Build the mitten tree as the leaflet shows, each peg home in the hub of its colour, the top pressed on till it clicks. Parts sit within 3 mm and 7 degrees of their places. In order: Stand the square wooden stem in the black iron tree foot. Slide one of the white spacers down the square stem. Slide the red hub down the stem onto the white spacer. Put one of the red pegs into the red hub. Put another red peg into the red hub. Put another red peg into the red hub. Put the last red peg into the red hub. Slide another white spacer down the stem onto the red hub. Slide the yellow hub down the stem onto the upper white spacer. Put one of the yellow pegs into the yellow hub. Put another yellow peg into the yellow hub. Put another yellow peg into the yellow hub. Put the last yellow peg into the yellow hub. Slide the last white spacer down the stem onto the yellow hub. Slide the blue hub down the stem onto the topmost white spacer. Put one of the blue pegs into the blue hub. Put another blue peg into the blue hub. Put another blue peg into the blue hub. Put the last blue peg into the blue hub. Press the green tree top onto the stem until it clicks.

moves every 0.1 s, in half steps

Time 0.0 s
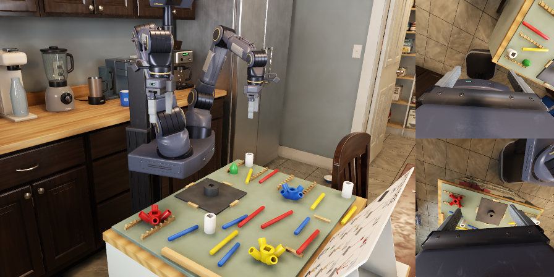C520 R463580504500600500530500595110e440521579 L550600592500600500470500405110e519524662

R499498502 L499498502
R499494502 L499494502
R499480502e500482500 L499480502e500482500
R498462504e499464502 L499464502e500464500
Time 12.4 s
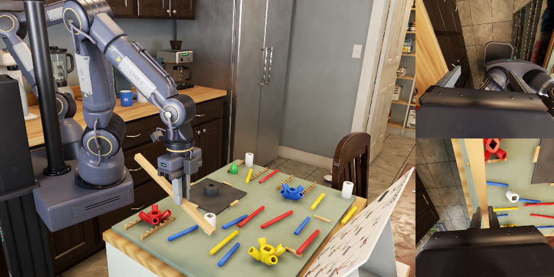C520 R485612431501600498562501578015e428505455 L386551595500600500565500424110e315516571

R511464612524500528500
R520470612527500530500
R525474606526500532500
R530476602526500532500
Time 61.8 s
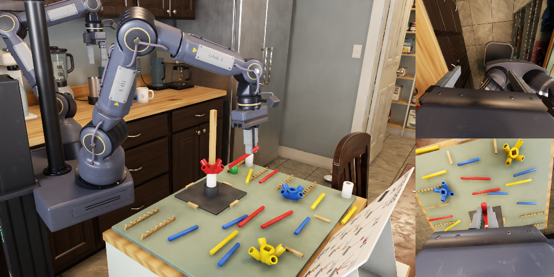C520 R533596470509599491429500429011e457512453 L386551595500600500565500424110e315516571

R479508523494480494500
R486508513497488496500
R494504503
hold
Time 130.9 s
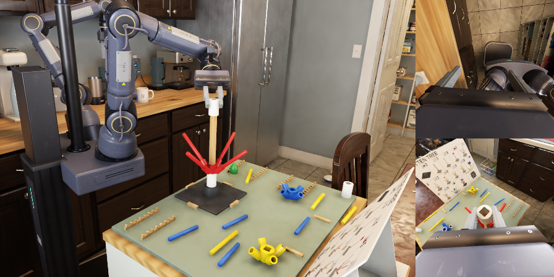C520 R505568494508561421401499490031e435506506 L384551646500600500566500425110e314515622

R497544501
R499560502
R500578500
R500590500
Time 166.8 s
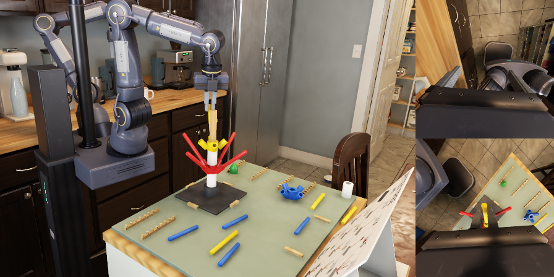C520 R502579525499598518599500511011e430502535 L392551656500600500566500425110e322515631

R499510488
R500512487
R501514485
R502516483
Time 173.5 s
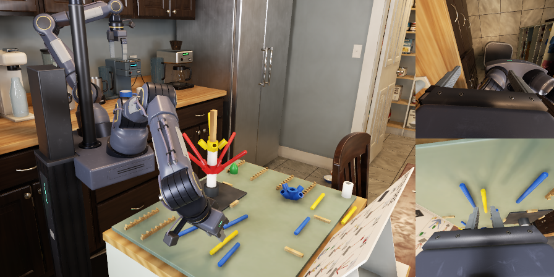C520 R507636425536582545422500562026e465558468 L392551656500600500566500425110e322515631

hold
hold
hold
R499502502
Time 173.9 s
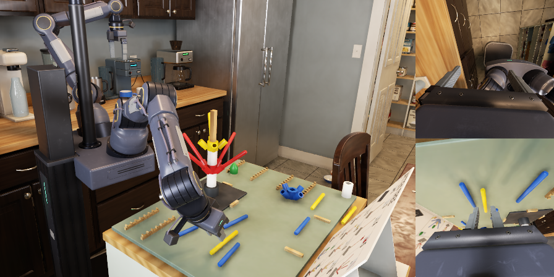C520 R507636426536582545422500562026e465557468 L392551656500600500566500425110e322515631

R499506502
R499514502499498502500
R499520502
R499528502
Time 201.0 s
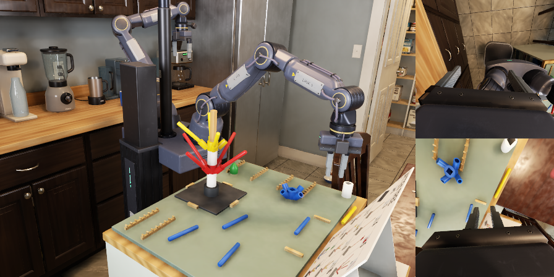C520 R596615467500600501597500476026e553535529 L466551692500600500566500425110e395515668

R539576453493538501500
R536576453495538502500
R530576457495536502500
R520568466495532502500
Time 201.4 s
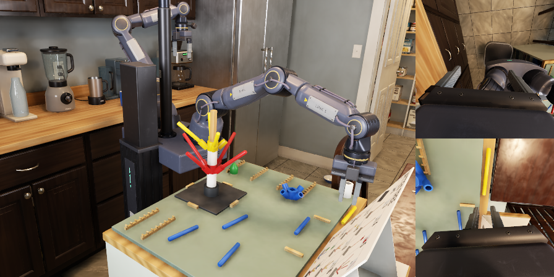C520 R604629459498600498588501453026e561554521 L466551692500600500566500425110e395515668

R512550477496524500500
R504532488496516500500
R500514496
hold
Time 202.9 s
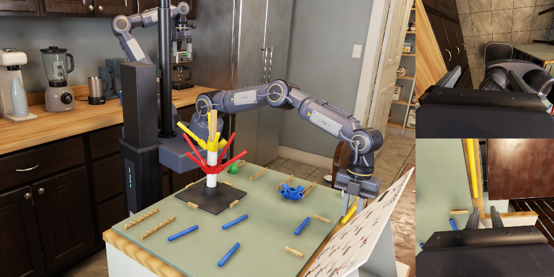C520 R606639455497600495580500439026e563563519 L466551692500600500566500425110e395515668

R498510504
R497520505
R496526507
R496532507
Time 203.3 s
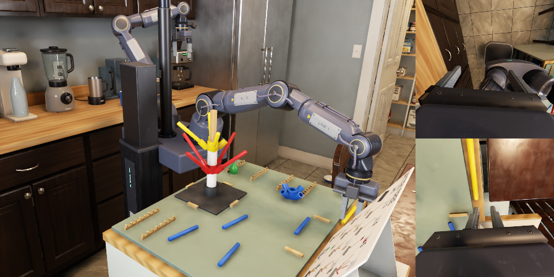C520 R606643455497600495580500439026e563563519 L466551692500600500566500425110e395515668

R498530504
R498524504
R501518503
R503510506
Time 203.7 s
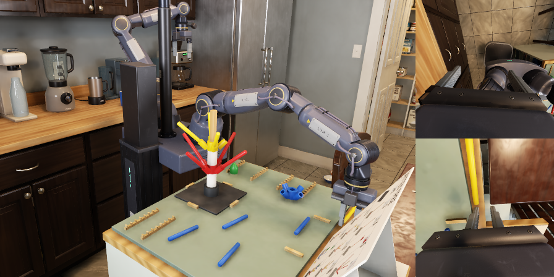C520 R606649456496600496580500439026e564566519 L466551692500600500566500425110e395515668

R506502510
R507498513
R509498516
R511498517
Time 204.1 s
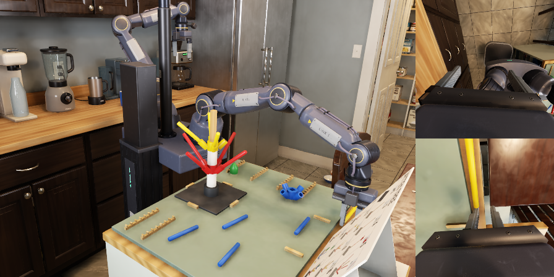C520 R608650458497600495580500440026e565565520 L466551692500600500566500425110e395515668

R512496520
R512498520
R512498520
R511498517
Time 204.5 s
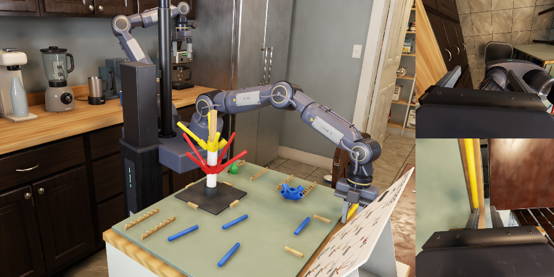C520 R611649462497600495580500440026e566564522 L466551692500600500566500425110e395515668

R513498518
R513498518
R511498517
R507498513
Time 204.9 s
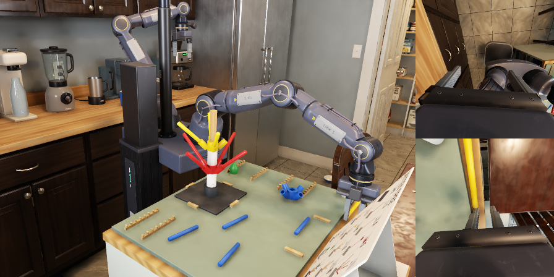C520 R613649465497600495580500440026e568563524 L466551692500600500566500425110e395515668

R504498509
hold
hold
hold
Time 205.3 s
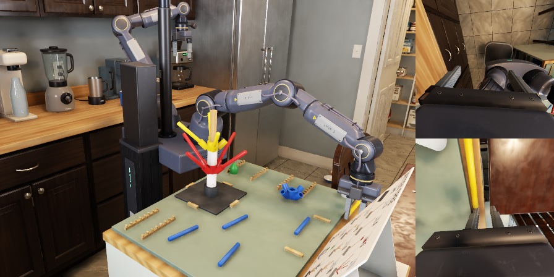C520 R614649467497600495580500439026e568563525 L466551692500600500566500425110e395515668

R500498504
R503498508
R507498513
R511498517
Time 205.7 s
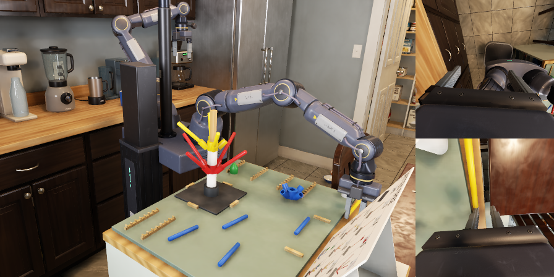C520 R615649468497600495580500439026e569563525 L466551692500600500566500425110e395515668

R514498521
R516498522
R516498522
R514498521
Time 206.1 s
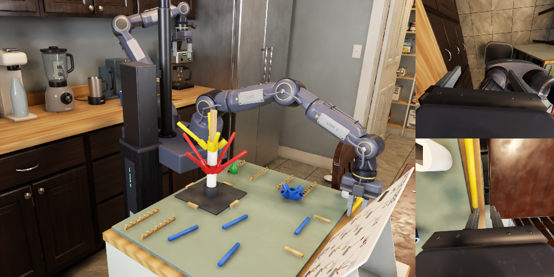C520 R619649472497600495580500439026e570562528 L466551692500600500566500425110e395515668

R514498521
R514498521
R514498521
R514498521
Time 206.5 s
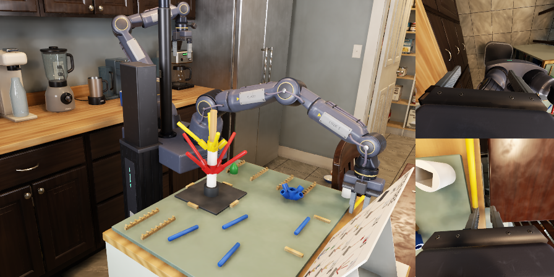C520 R622650476497600495580500439026e572562530 L466551692500600500566500425110e395515668

R511498517
R507498513
hold
hold
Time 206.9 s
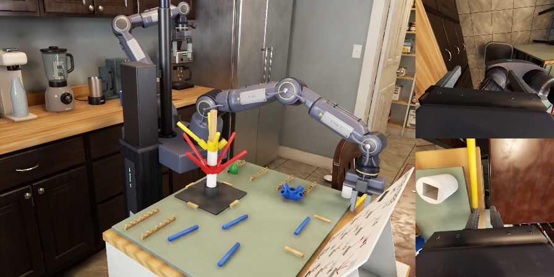C520 R624650479496600495580500439026e573562531 L466551692500600500566500425110e395515668

hold
R497492501
R497486501
R497478501
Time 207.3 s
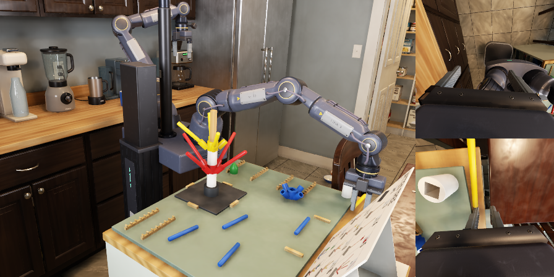C520 R624648479497600495580500439026e573561531 L466551692500600500566500425110e395515668

R497470501
R498458499497500501500
R497450501494500503500
R503448511489500508500
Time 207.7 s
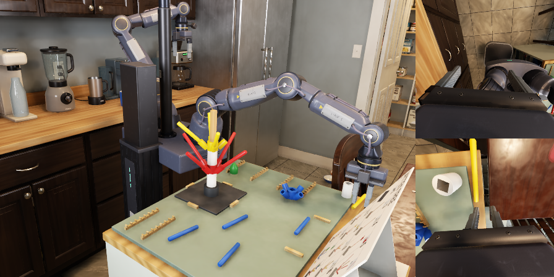C520 R624642479496600494580499440026e572557533 L466551692500600500566500425110e395515668

R508452523485502512500
R521460541477502517500
R529472556474502520500
R534486568473502522500
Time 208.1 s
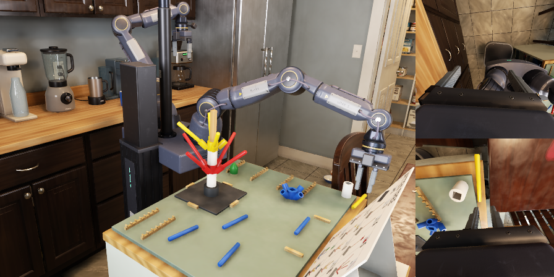C520 R628633486484597479579500439026e577555543 L466551692500600500566500425110e395515668

R534494568473504522500
R533506565473504522500
R530514559474502520500
R520520540481502515500
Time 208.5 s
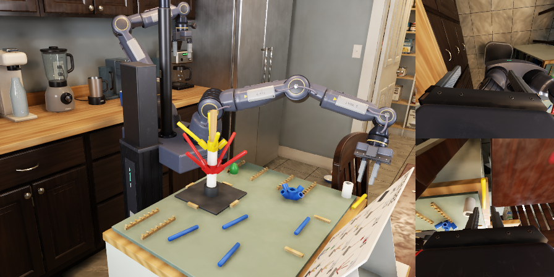C520 R636634500469587462578500437026e585566555 L466551692500600500566500425110e395515668

R510522523487502511500
R500520509492500507500
R496512503495500504500
R496504500
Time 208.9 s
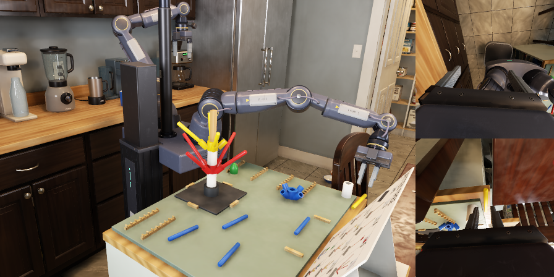C520 R637638503464582456577500436026e587575557 L466551692500600500566500425110e395515668

hold
R498498499
hold
hold
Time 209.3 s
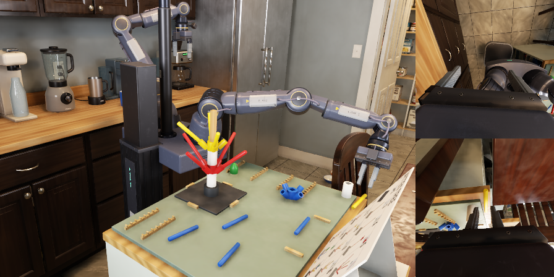C520 R638638503463582456577500436026e587576557 L466551692500600500566500425110e395515668

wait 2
R496502498501502498500
R497506496505502496500
R498514495508504493500
R498522495509506491500
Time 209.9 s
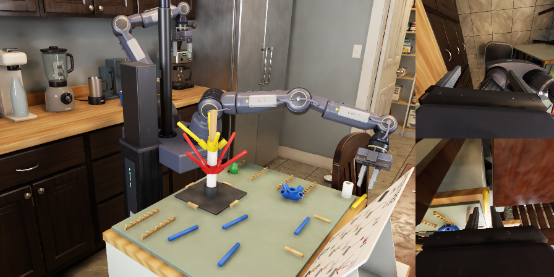C520 R638640502465584459576500435026e587576555 L466551692500600500566500425110e395515668

R498530495509506491500
R497532496508504493500
R498528499505502496500
R498522499
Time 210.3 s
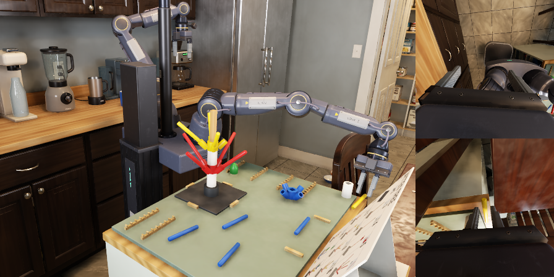C520 R638647501468588465574500433026e586579553 L466551692500600500566500425110e395515668

R498512499
R498506499501500498500
R497502501
hold
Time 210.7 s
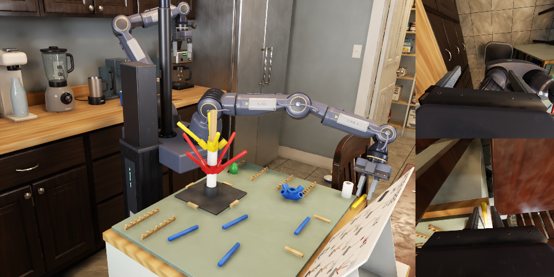C520 R638649501468588465574500433026e586580552 L466551692500600500566500425110e395515668

hold
R497498501500500500474
hold
hold
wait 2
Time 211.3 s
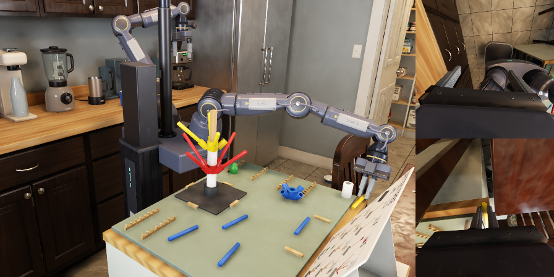C520 R638649502468588465574500433011e586580552 L466551692500600500566500425110e395515668

hold
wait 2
R496492498
R496486498
R498474499
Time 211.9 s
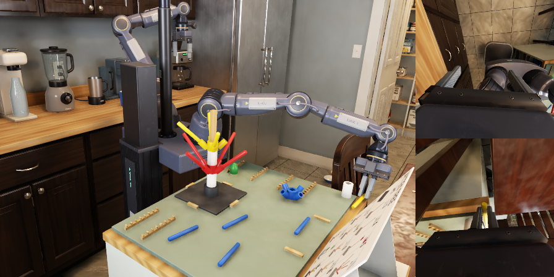C520 R638648501468588465574500432011e586579552 L466551692500600500566500425110e395515668

R497464501
R489448503502504496500
R476436503506508494500
R454424501510514489500
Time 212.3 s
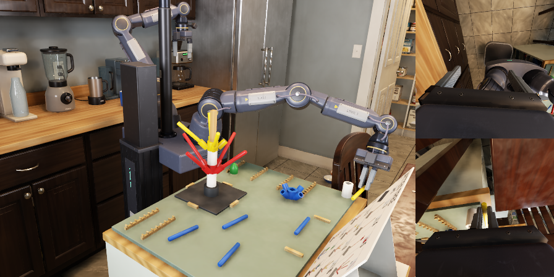C520 R636638501469589467572499431011e585568554 L466551692500600500566500425110e395515668

R435422499514516487500
R420424501515518485500
R416428501514518487500
R412432499512518486500e424394489
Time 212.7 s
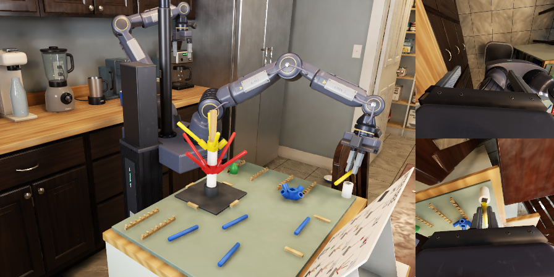C520 R623625502475594478564499423011e574541554 L466551692500600500566500425110e395515668

R411434498512518486500
R411436498512518486500
R409438497510518485500
R411440498510516485500
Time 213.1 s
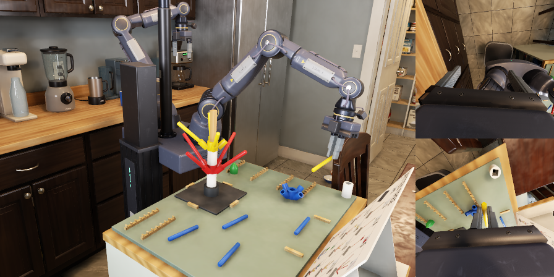C520 R603610501485598490552499415011e555522553 L466551692500600500566500425110e396516668

R409438497510518485500
R410440495510518485500
R408442494508518484500
R410444495508516484500
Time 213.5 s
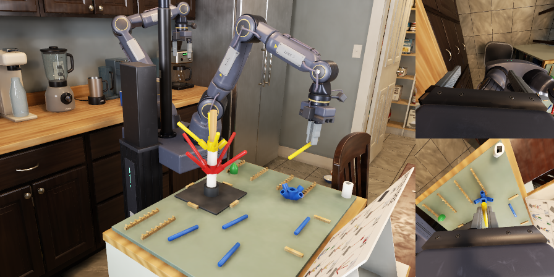C520 R584598500496600497541499409011e534510553 L466551692500600500566500425110e396516668

R408444494507516483500
R405444495508518481500
R405446495507518483500
R406450493507518483500
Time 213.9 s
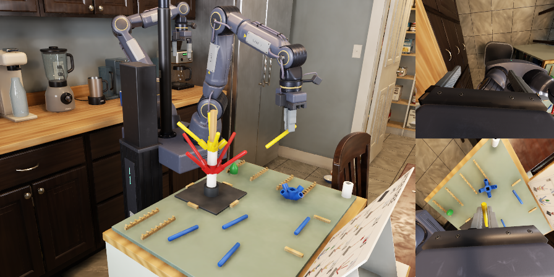C520 R564586500510600502529499404011e512504557 L466551692500600500566500425110e396516668

R404452493505518482500
R404460493505516482500
R404468493504516484500
R423482496503514486500
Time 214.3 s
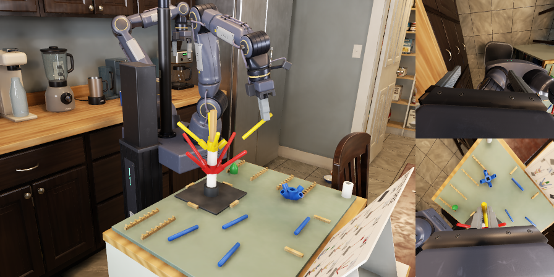C520 R544578498523597503517499401011e494504563 L466551692500600500566500425110e396516668

R442496494503510490500
R466506496503506495500
R485508499
R496504500
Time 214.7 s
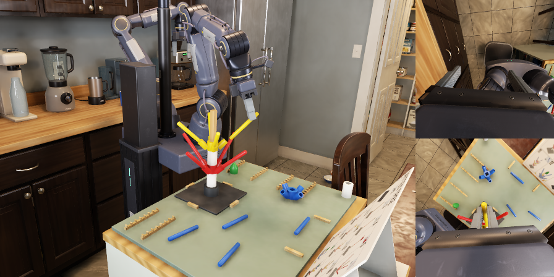C520 R535578498529596503511500401011e489504566 L466551692500600500566500425110e396516668

hold
hold
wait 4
R503500499
hold
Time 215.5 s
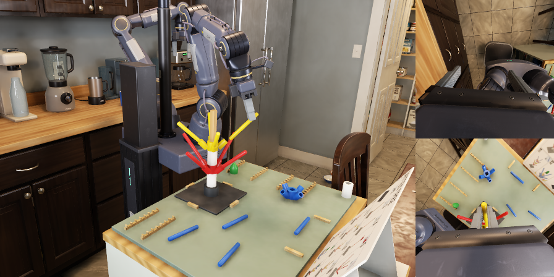C520 R535578497528596503511500401011e489504566 L466551692500600500566500425110e395516668

hold
hold
R498500504
R496502507
R494504511
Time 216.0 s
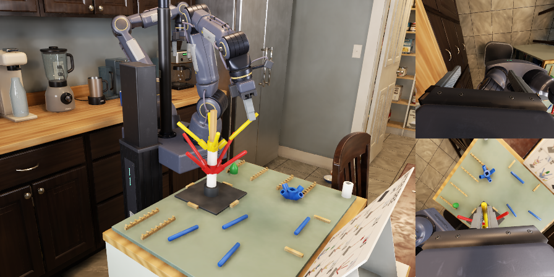C520 R535578498528596503511500401011e489504566 L466551692500600500566500425110e395516668

R491504513
R492504511
R491506509
R491508504
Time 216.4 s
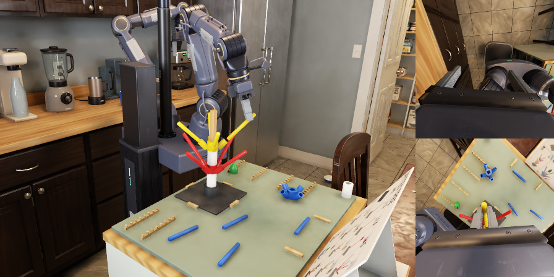C520 R533580500528596503511500401011e487504568 L466551692500600500566500425110e395516668

R488510501
R488512498
R486516497
R483518498
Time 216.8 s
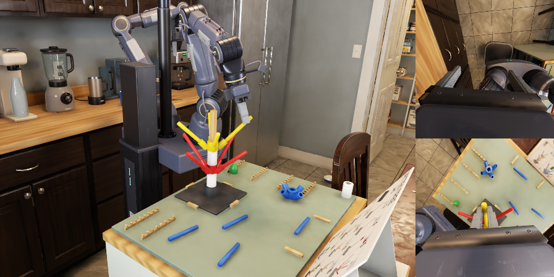C520 R531582500528596503511500401011e486504568 L466551692500600500566500425110e395516668

R483516498
R488512498
R493508501
R497504501
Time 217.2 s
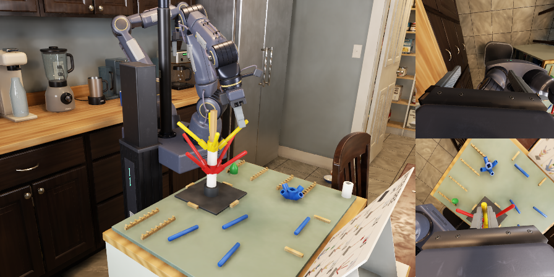C520 R528585500528596503511500401011e486505567 L466551692500600500566500425110e395516668

hold
hold
R500500500500500500515
hold
hold
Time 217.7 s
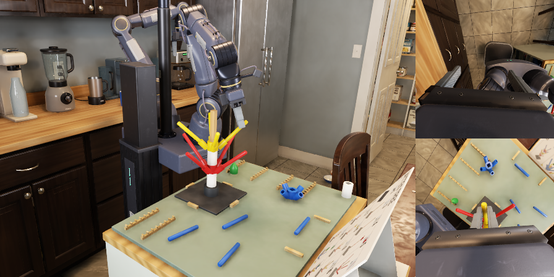C520 R528585500528596503511500401011e486505568 L466551692500600500566500425110e395516668

hold
hold
hold
hold
R500496500
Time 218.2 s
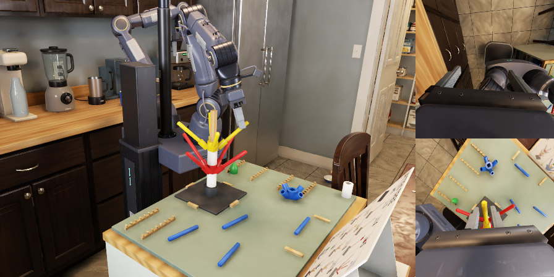C520 R528585500528596503511500401026e486505568 L466551692500600500566500425110e395516668

R498492499
R494482499
R491472500
R491464500
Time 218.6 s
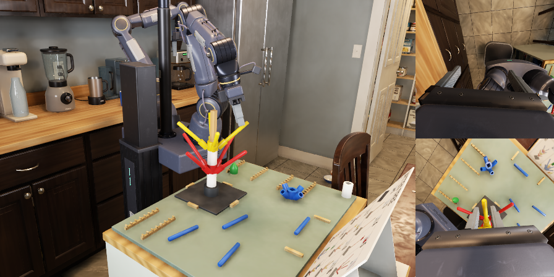C520 R526582500528596503511500401026e485505569 L466551692500600500566500425110e395516668

R494458499
R507464499499498502500
R526480502
R554500506500496504500
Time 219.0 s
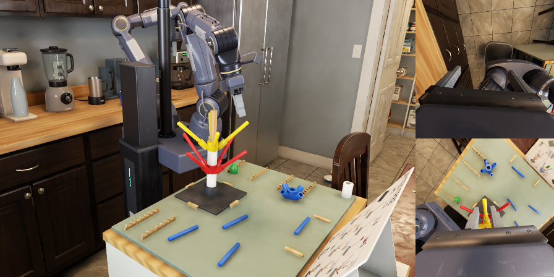C520 R527575500528596503512499401026e485505570 L466551692500600500566500425110e395516668

R577516509500494504526
R595530514500490504500
R601538515500490504500
R601542515499492502500
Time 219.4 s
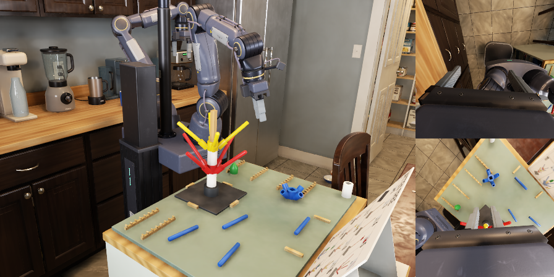C520 R546580502524597504518500402027e495503565 L466551692500600500566500425110e395516668

R598542516499492497500
R598542516500492496500
R601544515502492492500
R598546511502494488500
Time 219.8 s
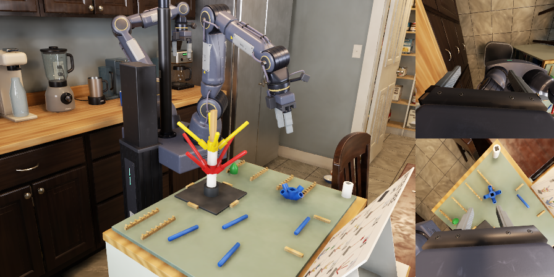C520 R567590505525596506524500403052e508504558 L466551692500600500566500425110e395516668

R601548510503494486500
R599548509503492481500
R601548506505492478500
R600550503507494474500
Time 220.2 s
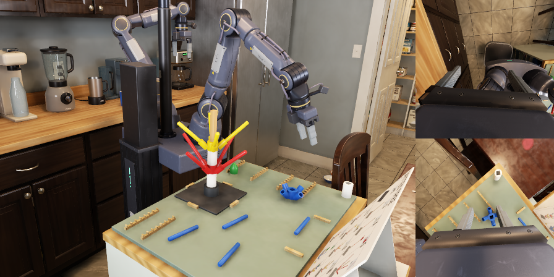C520 R586599507535593510528500404052e526507554 L466551692500600500566500425110e395516668

R598552498508494472500
R596552494507494470500
R595554491509494466500
R592556485512496464500
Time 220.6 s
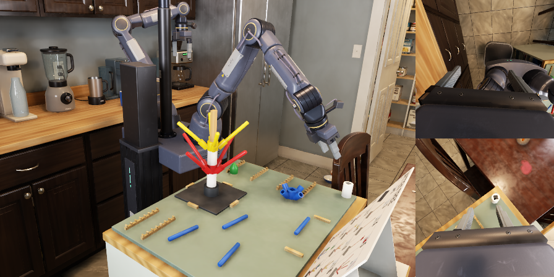C520 R609612506553582519533500406052e546517549 L466551692500600500566500425110e395516668

R585558480512496464500
R570556478512496465500
R546548481509496471500
R525536486505498478500
